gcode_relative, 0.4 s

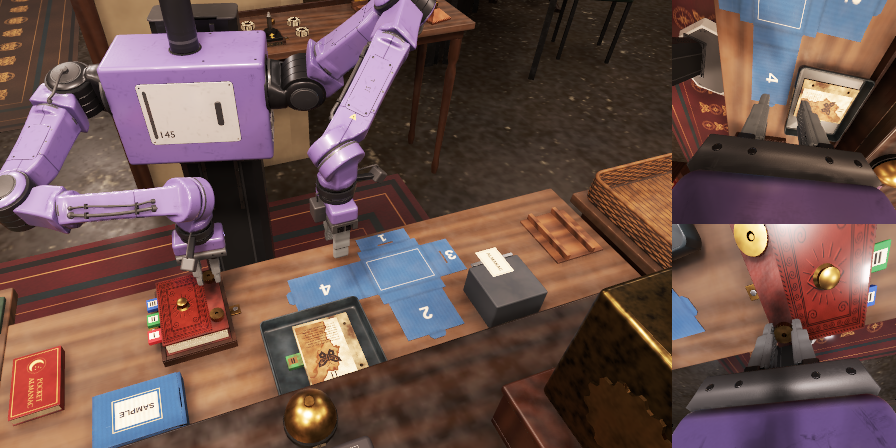R 401 28 75, 0 0 -100, 17 -99 0, 24. L 420 293 173, 0 0 -100, 97 26 0, 40. Base. Camera 1093 243 869, -72 5 -69, 7 100 0

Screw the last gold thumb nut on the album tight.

T1 G91 G1 X0.0 Y0.3 Z-0.1 A-0.1 B-0.1 C-45.2 S0.0
